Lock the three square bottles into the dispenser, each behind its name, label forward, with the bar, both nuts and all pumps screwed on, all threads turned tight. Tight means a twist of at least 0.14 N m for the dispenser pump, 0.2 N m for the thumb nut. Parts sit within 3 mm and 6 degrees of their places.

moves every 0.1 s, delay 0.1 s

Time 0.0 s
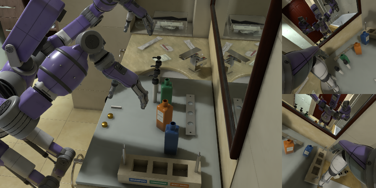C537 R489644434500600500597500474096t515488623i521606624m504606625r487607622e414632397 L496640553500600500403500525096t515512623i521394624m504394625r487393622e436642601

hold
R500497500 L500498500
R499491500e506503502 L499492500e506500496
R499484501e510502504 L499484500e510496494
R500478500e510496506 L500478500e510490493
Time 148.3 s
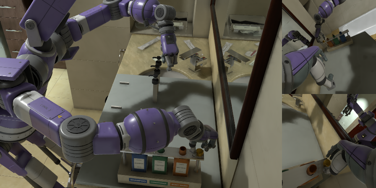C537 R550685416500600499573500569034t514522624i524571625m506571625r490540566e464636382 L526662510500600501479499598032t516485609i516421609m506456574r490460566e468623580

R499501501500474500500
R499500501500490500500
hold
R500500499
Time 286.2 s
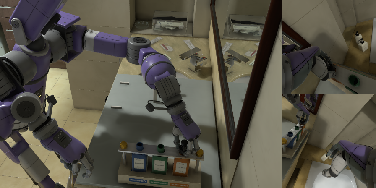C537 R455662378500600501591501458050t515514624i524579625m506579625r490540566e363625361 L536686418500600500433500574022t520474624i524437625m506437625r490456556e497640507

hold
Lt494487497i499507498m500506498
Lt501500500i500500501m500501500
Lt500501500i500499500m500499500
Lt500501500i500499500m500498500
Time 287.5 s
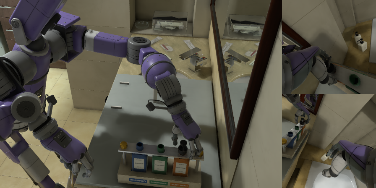C537 R455662378500600501591501458050t515514624i524579625m506579625r490540566e363625361 L537686418500600500433500575065t516494624i523414625m506413625r490460564e497640508

Lt499500500r500500502
hold
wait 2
L500493500
L500482500
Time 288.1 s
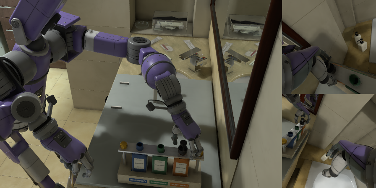C537 R455662378500600501591501458050t515514624i524579625m506579625r490540566e363625361 L537685418500600500433500575066t515494624i524413625m506413625r490460566e497640507

L500472500
L500465501e501479499
L499465509500501500500
L497473524500503500500
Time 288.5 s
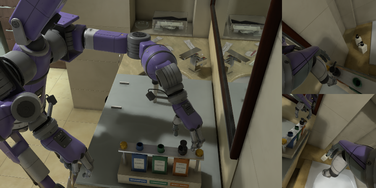C537 R455662378500600501591501458050t515514624i524579625m506579625r490540566e363625361 L536672419501600500434500575066t515494624i524413625m506413625r490460566e497632509

L495482538500505501500
L495490549500507501500
L494496554500509501500
L493501556500509500500
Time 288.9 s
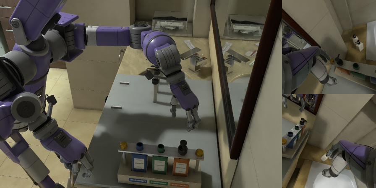C537 R455662378500600501591501458050t515514624i524579625m506579625r490540566e363625361 L534666438500600500441500581066t515494624i524413625m506413625r490460566e499632529

L493503555501508500500e492503555
L493503555501508501500e489501551
L493503555501509501500e485503550
L494503556500509501500e482504549
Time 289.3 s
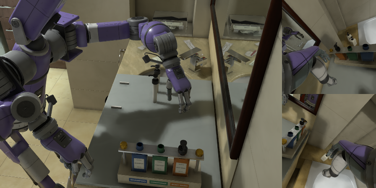C537 R455662378500600501591501458050t515514624i524579625m506579625r490540566e362625361 L531667461501600500452500588066t515494624i524413625m506413625r490460566e494634551

L494502555500508501500e479502546
L493503555500508501500
L493503556500508501500
L494504556501508501500
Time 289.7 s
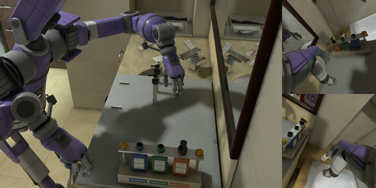C537 R455662378500600501591501458050t515514624i524579625m506579625r490540566e363625361 L528668485501600500462500593066t515494624i524413625m506413625r490460566e484635570

L494503555501508501500
L494503556500508500500
L493503555500508500500
L493502555501508501500
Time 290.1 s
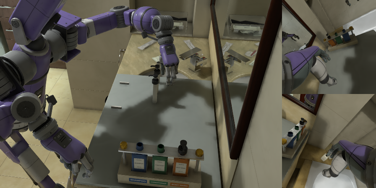C537 R455662378500600501591501458050t515514624i524579625m506579625r490540566e363625361 L525669508501600500474501596066t515494624i524413625m506413625r490460566e471634584

L494503554501508501500
L494503555500508501500
L494503555500508500500
L493504554501508500500
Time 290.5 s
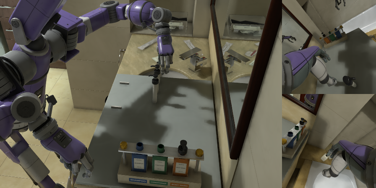C537 R455662378500600501591501458050t515514624i524579625m506579625r490540566e363625361 L522670531501600500485500599066t515494624i524413625m506413625r490460566e459631593

L494509552501508501500
L494514550501508501500
L496517539500507500500e490501506
L497518523
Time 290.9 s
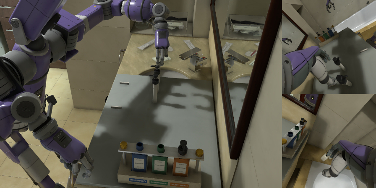C537 R455662378500600501591501458050t515514624i524579625m506579625r490540566e363625361 L520676552500600500496500600066t515494624i524413625m506413625r490460566e452630596

L499514510
L499508504
hold
hold
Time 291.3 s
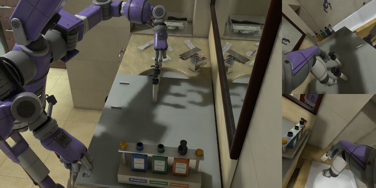C537 R455662378500600501591501458050t515514624i524579625m506579625r490540566e363625361 L519679555500600500497500600066t515494624i524413625m506413625r490460566e452630596

hold
L500508500t500495500i500505500m500505500
L499518500501500500500
L499527501t500495500i500505500m500505500
L499531501t500495500i500505500m500505500
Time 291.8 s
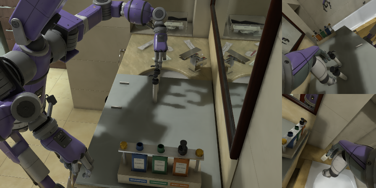C537 R455662378500600501591501458050t515514624i524579625m506579625r490540566e363625361 L519684555500600501497499600058t515490624i524417625m506417625r490460566e452630596

L500526501500499500500t500496500i500505500m500505500
L500518500t500496500i500505500m500505500
L499509500t500496500i500505500m500505500
Lt500496500i500505500m500505500
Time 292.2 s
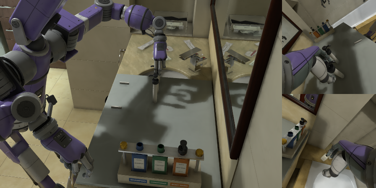C537 R455662378500600501591501458050t515514624i524579625m506579625r490540566e363625361 L519694555500600501496499600048t515485624i524423625m506423625r490460566e453631596

Lt500496500i500505500m500505500
Lt500496500i500505500m500505500
L501500500t500496500i500505500m500505500
Lt500496500i500505500m500505500
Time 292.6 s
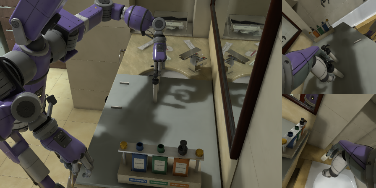C537 R455662378500600501591501458050t515514624i524579625m506579625r490540566e363625361 L519694555500600501496499600037t515481624i524429625m506429625r490460566e452631596

L500500500t500496500i500505500m500505500
Lt500496500i500505500m500505500
Lt500495500i501500500m500499500
Lt500495500i500499500
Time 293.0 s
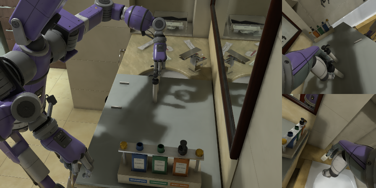C537 R455662378500600501591501458050t515514624i524579625m506579625r490540566e363625361 L519694555500600501497499600028t515476624i524433626m506433626r490460566e453631596

Lt500499500i500502500m500502500
Lt500496499i499506499m500507499r500500499
L500498500t500491498i499509498m500509498r500500497
L500490500t501487496i499510497m500510496
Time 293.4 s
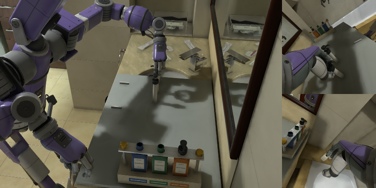C537 R455662378500600501591501458050t515514624i524579625m506579625r490540566e363625361 L519694555500600501496499600026t515474624i524434626m506433626r490460566e452631596

L500477501m499508497r500500497
L500463501t501486497m499509497r500500497
L500452501
L500447500t502486497r500500497
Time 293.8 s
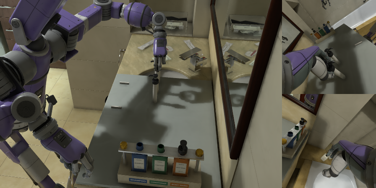C537 R455662378500600501591501458050t515514624i524579625m506579625r490540566e363625361 L519683555500600501496499600024t515474624i524435625m506435625r490460562e451629597

L500446499t502485496r500499497
L500446497
L500450494r500499497
L500458484500497501500
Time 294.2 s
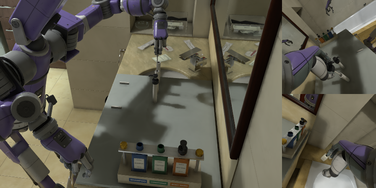C537 R455662378500600501591501458050t515514624i524579625m506579625r490540566e363625361 L519660554500600501496499600024t515474624i524436625m506435625r490459558e454629595

L500468472500493501500
L499479461500487500500r500499499
L499486455500483500500
L499493451500482500500
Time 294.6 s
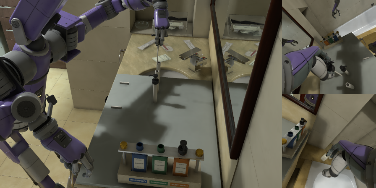C537 R455662378500600501591501458050t515514624i524579625m506579625r490540566e363625361 L519647541500600501482499598024t515474624i524436625m506435625r490458556e459629593

L499497448499482500500
L499499446499482500500
Re500500501 L499500445499481500500e522500485
L498500444499481500500e527499481
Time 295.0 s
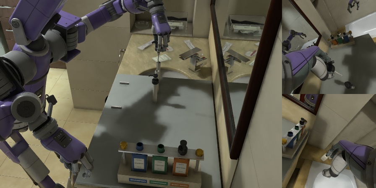C537 R455662378500600501591501458050t515514624i524579625m506579625r490540566e363625361 L518646519499600501457498590024t515474624i524436625m506435625r490457556e467630588

L498500446499482500500e530498475
L499501446500482500500e533498470
L499500445500482499500
L499500447499482499500
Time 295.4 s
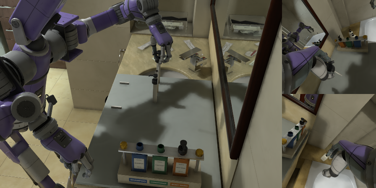C537 R455662378500600501591501458050t515514624i524579625m506579625r490540566e363625361 L518646496499600501434498575024t515474624i524436625m506435625r490457556e481629575

L498500447499482500500
L498500447500482500500
L499500446500482500500
L499500445500481500500
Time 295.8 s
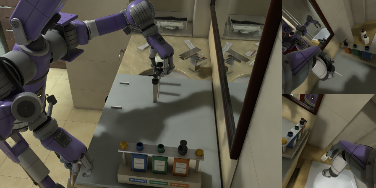C537 R455662378500600501591501458050t515514624i524579625m506579625r490540566e363625361 L517646473499600501417499555024t515474624i524436625m506435625r490457556e494626552

L498500445500481500500e515486439
L498500446500482499500
L499500446500482499500
L499503446500482500500
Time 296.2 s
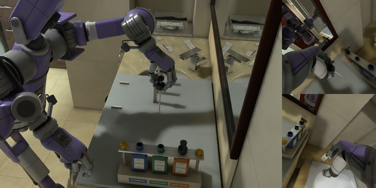C537 R455662378500600501591501458050t515514624i524579625m506579625r490540566e363624361 L517646450499600501405499531024t515474624i524436625m506435625r490457556e498621525

L498503446500481500500e492483437
L498506450500482499500e487482443
Re499499501 L499509456499483499500e483484450
L500513468499489499500e487493466
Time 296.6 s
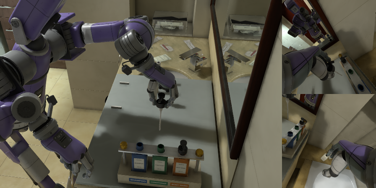C537 R455662378500600501591501458050t515514624i524579625m506579625r490540566e363624361 L516648428499600501400499504024t515474624i524436625m506435625r490457556e493615500

Re500502500 L501513483e494501483
L501508493
L500505499
hold
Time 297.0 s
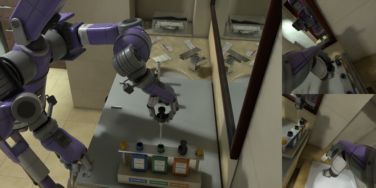C537 R455662378500600501591501458050t515514624i524579625m506579625r490540566e363625361 L516652421499600501400499498024t515474624i524436625m506435625r490457556e491615495

L500501500
hold
hold
L501500499502500501500
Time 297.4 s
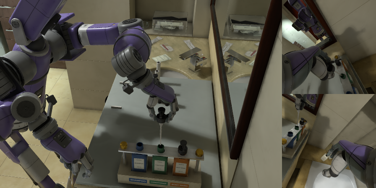C537 R455662378500600501591501458050t515514624i524579625m506579625r490540566e363625361 L516653421499600500400499498024t515474624i524436625m506435625r490457556e491615495

L502501498503500501500
L502510498
L501521499501500500500
L501533500
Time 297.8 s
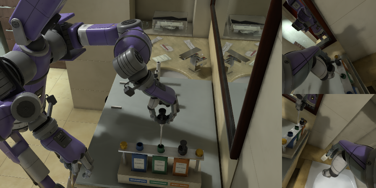C537 R455662378500600501591501458050t515514624i524579625m506579625r490540566e363625361 L517655420498600503400499498024t515474624i524436625m506435625r490457556e491617493

L500540500
L500543500e504521503
L500541500e503519502
L499533500e502516502
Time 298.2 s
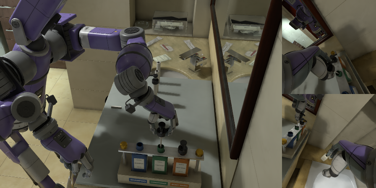C537 R455662378500600501591501458050t515514624i524579625m506579625r490540566e363625361 L517672420499600503400499498024t515474624i524436625m506435625r490457556e493626494

L499522500e501512501
L500511500e500505500
L500505500
hold
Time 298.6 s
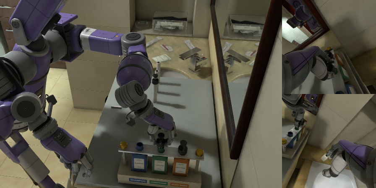C537 R455662378500600501591501458050t515514624i524579625m506579625r490540566e363625361 L517680420499600503400499498024t515474624i524436625m506435625r490457556e493629494

hold
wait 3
L500501500500501500500
L500503500
L500504501
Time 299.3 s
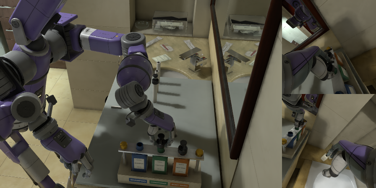C537 R455662378500600501591501458050t515514624i524579625m506579625r490540566e363625361 L517681420498600503400499499024t515474624i524436625m506435625r490457556e493630494

L500504500
L500505500
L500505500
L500505500
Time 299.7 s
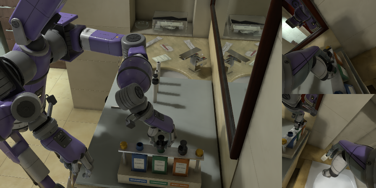C537 R455662378500600501591501458050t515514624i524579625m506579625r490540566e363625361 L517683420499600503400499499024t515474624i524436625m506435625r490457556e493631494

L500505500
L500504500
hold
hold
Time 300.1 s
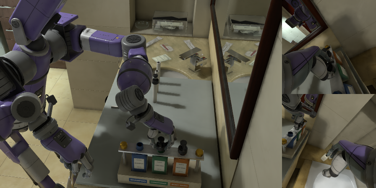C537 R455662378500600501591501458050t515514624i524579625m506579625r490540566e363625361 L517685420499600503400499499024t515474624i524435625m506435625r490457556e493632494

hold
hold
L499500500500504500500
L499500500500509500500
L500500500500517500500
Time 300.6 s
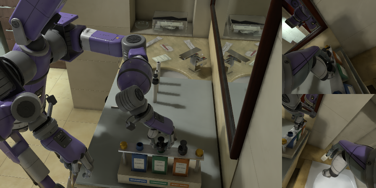C537 R455662378500600501591501458050t515514624i524579625m506579625r490540566e363625361 L517685420499600503400499503024t515474624i524435625m506435626r490457556e494632496

L500500500500523500500t501485496i498509498m501507497
L500500500500526500500e507498522
L500500500500527500500
L500500500500526500500
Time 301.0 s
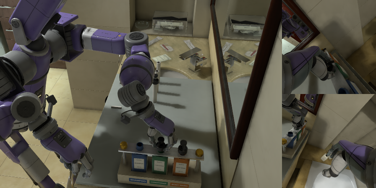C537 R455662378500600501591501458050t515514624i524579625m506579625r490540566e362625361 L517685420500600504407499536024t516474624i524435625m507434625r490457556e496631504

L499500501500526501500
L499500501500526501500
L500500500499526500500e503500517
L500500500499527500500
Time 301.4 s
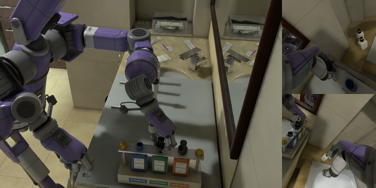C537 R455662378500600501591501458050t515514624i524579625m506579625r490540566e362625361 L517685420501600504426498568024t516474624i524435626m507434625r490457556e498632512

L500499500500525500500
L500500500500515500500
hold
hold
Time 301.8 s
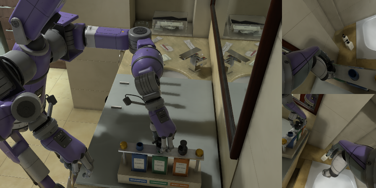C537 R455662378500600501591501458050t515514624i524579625m506579625r490540566e362624361 L517685420503600503449499586024t516474624i524435626m507434625r490457556e498633515

hold
Lt500492498i499504499m500504499
L500498500t499500500i500501500m500501500
L500489500t500501500i500499500m500499500
L500479500t500501500i500498500m500498500
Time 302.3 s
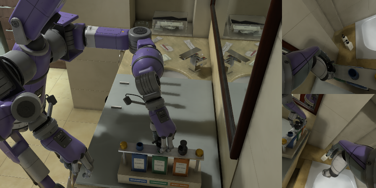C537 R455662378500600501591501458050t515514624i524579625m506579625r490540566e362624361 L517683420502600503448499586027t516476625i524434626m507433626r490457556e498632515

L500471499t500501500i500498500m500498500
L500468498t500504500i500494500m500495500r500501502
L501475492496500498500t500509500i500489500m500490500r500501505e499487500
L502485486490500496500t499514500i500485500m499486500r500501505
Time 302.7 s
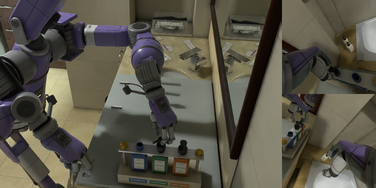C537 R455662378500600501591501458050t515514624i524579625m506579625r490540566e362624361 L517671418504600501449501586037t516480625i524428626m507428626r490458558e498627514

L504493481486500494500i500487500m499488500r500501506
L504497478485500493500r500501505
L503502479486501494500t500502500r500501504
L503507483489501495500
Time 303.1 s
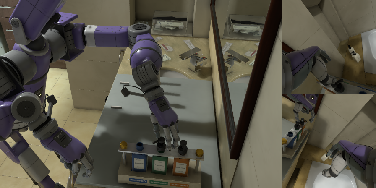C537 R455662378500600501591501458050t515514624i524579625m506579625r490540566e363624361 L519669409512597480450523583060t515491625i524416626m506416626r490460565e498631514

L502512491493500497500r500500501
L499515497497499499500r500500501
L494510505500496500500
L489504512500493500500
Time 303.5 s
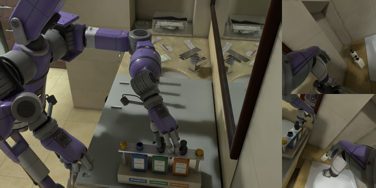C537 R455662378500600501591501458050t515514624i524579625m506579625r490540566e363624361 L518674407515596475449529581060t515491625i524415626m506416626r490460566e498636515

L491500518500491500500
L494500521500491500500
L502501522500491500500t500502500e501499513
L508501521501491500500t500503500e501497513
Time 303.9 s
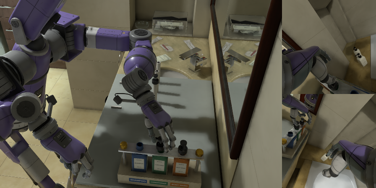C537 R455662378500600501591501458050t515514624i524579625m506579625r490540566e362624361 L516674415519595477439530573058t516489625i524415626m506416626r490460566e499637520

L515501518501491500500e501498510
L519500514500491500500t498503499e500500506
L521500507500491500500e500499499
L522500500500491500500t497501499
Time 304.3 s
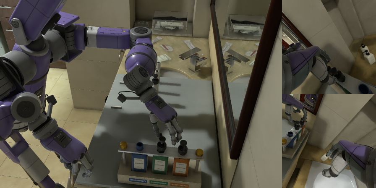C537 R455661378500600501591500458050t515514624i524579625m506579625r490540566e362624361 L524674421521596480429530564062t517493624i524415626m506416626r490460566e499636523

L520501493501491500500
L517500488500491500500t497498500
L511500484500491499500
L504500482500491499500t499496501
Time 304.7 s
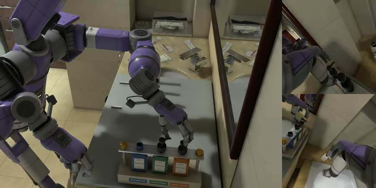C537 R455662378500600501591501458050t515514624i524579625m506579625r490540566e363625361 L531675417524596483421529555063t513494624i524415626m506416626r490460566e498637515

L497500481500491500500t501496501
L491500483500491500500t502495501
L485501488500491500500t504496501
L481501493500490499500
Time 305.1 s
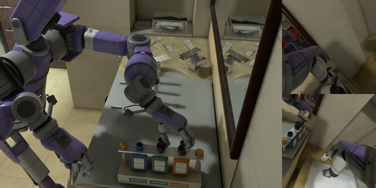C537 R455662378500600501591501458050t515514624i524579625m506579625r490540566e363625361 L528675411526596487415529543058t512489625i524415626m506416626r490460566e496637504

L479501500500490499500t504500500e496497486
L480501507500491500500t504502500
L484501514500491500500t503504500
L488502518501491500500
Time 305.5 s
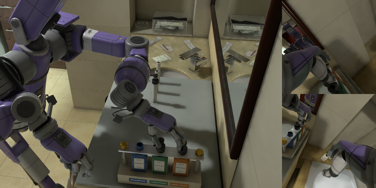C537 R455662378500600501591501458050t515514624i524579625m506579625r490540566e363625361 L520675413528595490410530531056t517487625i524415626m506416626r490460566e495637501

L494501522501491500500t500505499
L501501523501491501500t499505499
L508501522500491501500t498505499
L513501519500491500500t497504500e502499507
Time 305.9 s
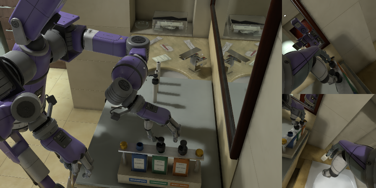C537 R455662378500600501591501458050t515514624i524579625m506579625r490540566e362625361 L520675423529596494406529519061t518491624i524415626m506416626r490460566e496638505

L518500513501491500500t496502500e501496503
L521500506501491500500t496500500
L520500499500491500500t496498500
L518500494500491500500t497496500
